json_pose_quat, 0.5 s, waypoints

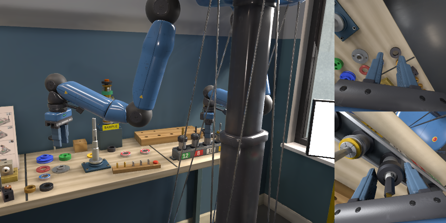R 269 -243 104, 0 0 -100, -61 79 0, 57. L 351 490 190, 0 -1 -100, -59 81 0, 30. Base. Camera -647 768 548, 76 -60 -24, -62 -79 2
{"right": {"position": [0.269, -0.243, 0.104], "rotation": [0.000, -0.325, 0.946, -0.001], "gripper": 0.057}, "left": {"position": [0.351, 0.490, 0.190], "rotation": [0.001, 0.311, -0.951, 0.002], "gripper": 0.030}, "base": [0.000, 0.000, 0.000]}

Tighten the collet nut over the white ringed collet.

{"right": {"position": [0.269, -0.242, 0.104], "rotation": [0.001, -0.773, 0.634, 0.000]}, "left": {"position": [0.352, 0.490, 0.190]}}
